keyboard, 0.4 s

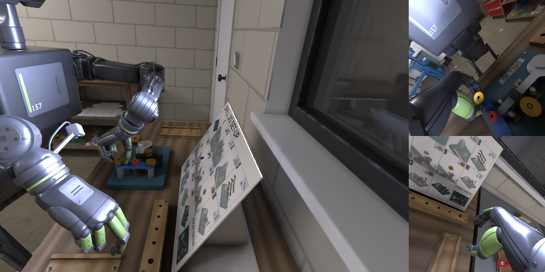R -169 355 286, -1 100 0, 98 1 -21, 50, tips 15 14 124, 24 79 125, 6 79 125, -10 41 66, -21 39 59. L -255 392 617, 0 100 0, 98 1 -22, 29, tips 15 -24 124, 24 -68 125, 6 -68 125, -10 -43 56, -22 -42 51. Base. Camera 478, 2 43 90, 100 -6 0

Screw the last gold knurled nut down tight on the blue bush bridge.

L> r2 w1 q33
